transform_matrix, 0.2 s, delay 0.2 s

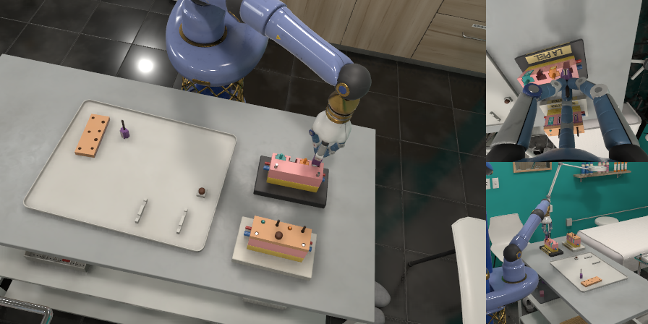R 510 424 950, 2 -1 -100, 69 73 0, 2, tips 0 -9 146, 8 5 147, -7 4 146. Base. Camera 1162 271 1805, -56 -3 -83, -20 98 9
matrix: -0.728 0.685 0.018 0.510 0.685 0.728 -0.011 0.424 -0.021 0.005 -1.000 0.950; gripper: 0.002; thumb: 0.000 -0.009 0.146; index: 0.008 0.005 0.147; middle: -0.007 0.004 0.146
base: 0.000 0.000 0.000

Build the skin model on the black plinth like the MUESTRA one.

matrix: -0.766 0.643 -0.009 0.510 0.643 0.765 0.026 0.425 0.023 0.014 -1.000 0.945; gripper: 0.000; thumb: 0.000 -0.004 0.144; index: 0.001 -0.002 0.143; middle: -0.003 0.002 0.144
